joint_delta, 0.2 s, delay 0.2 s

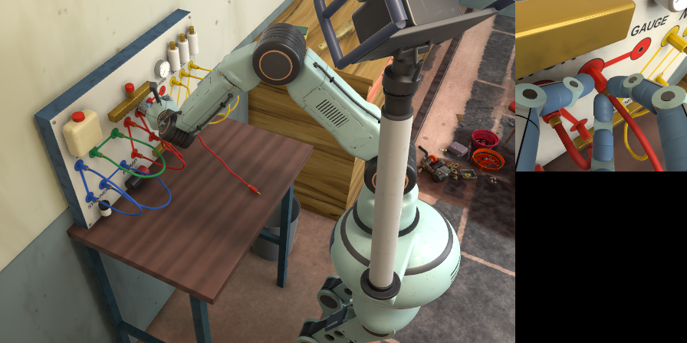R joints -15 35 100 -107 53 -108, 666 -8 1061, 74 -58 -34, -67 -64 -37, 9, tips 0 -16 147, 11 8 146, -6 6 144. Torso joints 289. Base. Camera -132 911 1948, 32 -64 -70, -89 -45 1

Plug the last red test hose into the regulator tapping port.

R502495508490497507517t500498500i508501501m484505504 B500500500
